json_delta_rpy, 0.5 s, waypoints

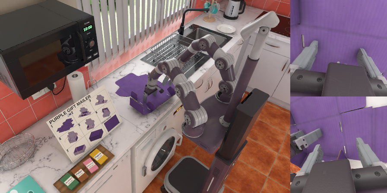R 494 -115 985, 18 44 -88, -2 -89 -45, 80. L 523 47 926, 10 0 -99, -4 -100 0, 94. Base. Camera -305 1007 2137, 49 -54 -69, -72 -69 2

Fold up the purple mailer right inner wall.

{"right": {"position": {"x": 1.5, "y": 15.6, "z": -27.1}, "rotation": {"roll": 1.1, "pitch": 1.1, "yaw": 0.5}}, "left": {"position": {"x": 0.7, "y": 0.5, "z": -7.9}, "rotation": {"roll": 0.0, "pitch": -0.2, "yaw": 0.1}}}
